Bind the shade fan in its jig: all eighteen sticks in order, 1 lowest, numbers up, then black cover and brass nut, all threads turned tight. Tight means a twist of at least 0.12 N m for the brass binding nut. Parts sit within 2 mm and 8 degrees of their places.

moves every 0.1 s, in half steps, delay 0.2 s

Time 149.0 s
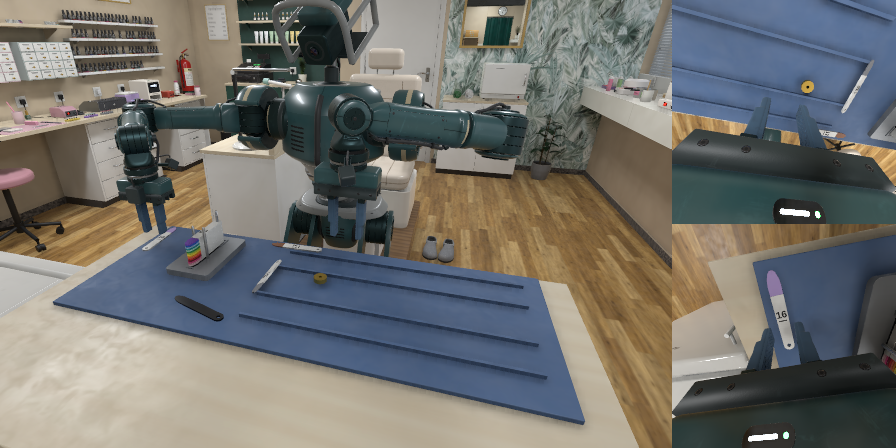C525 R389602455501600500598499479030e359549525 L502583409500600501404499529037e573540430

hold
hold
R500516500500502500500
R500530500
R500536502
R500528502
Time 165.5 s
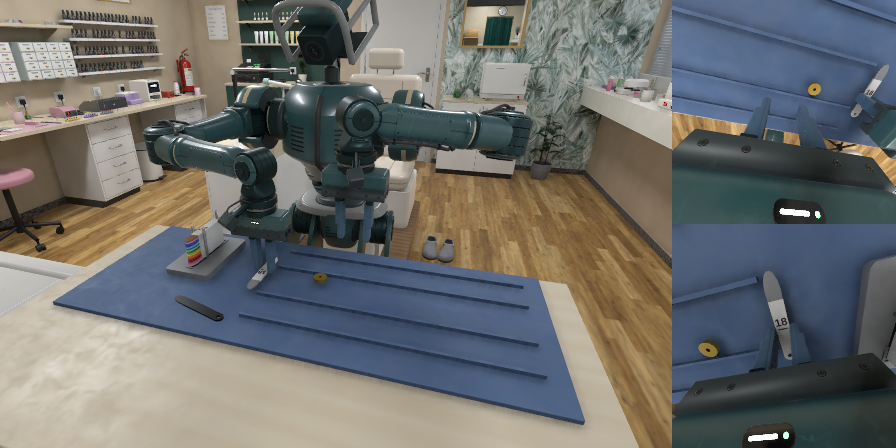C525 R459604419500600500404500527017e400552466 L504584408500600501404500529037e574540430

R420434547
R412448551
R410456551
R416470547502502500500
R430482540
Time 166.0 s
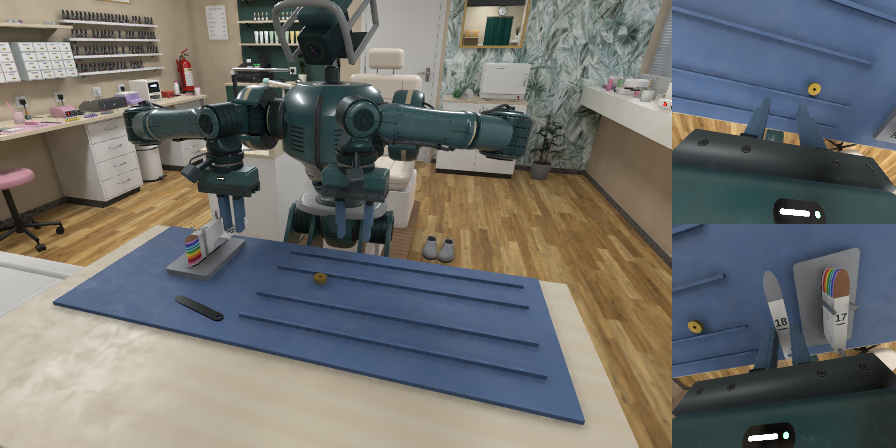C525 R441586429500600499404501527017e384544477 L504584408500600501404500529037e574540430

R454500526
R476510512
R492512504
hold
hold
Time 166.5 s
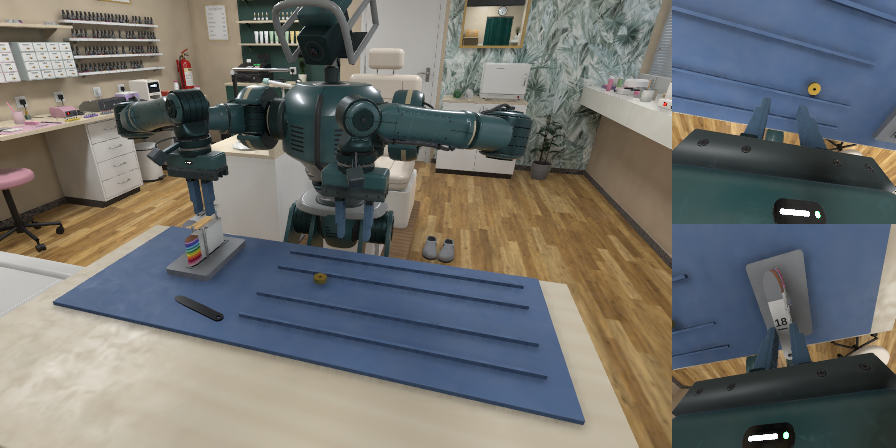C525 R426583438501600500404501528017e373544489 L504583408500600501404500529037e574540430

hold
R500504498
R502508498
R502514498
R500518500
R500524500
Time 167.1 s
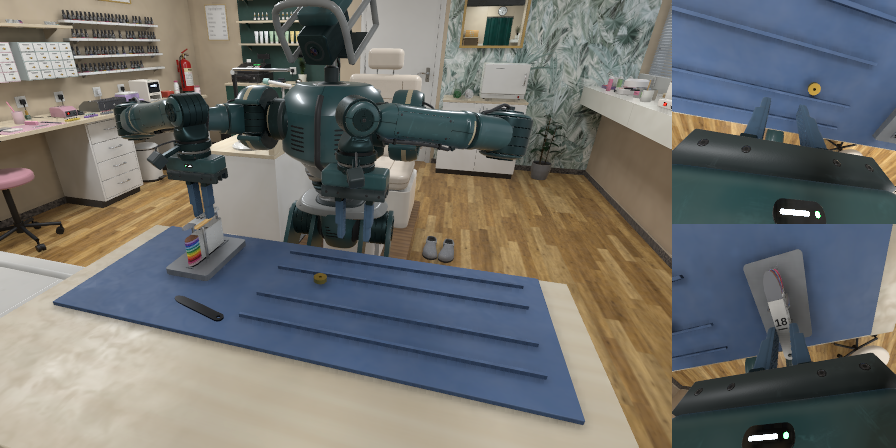C525 R426585438500600500404500528017e373545490 L504583408500600501404500529037e574540430

R500526500
R500518500
hold
hold
hold
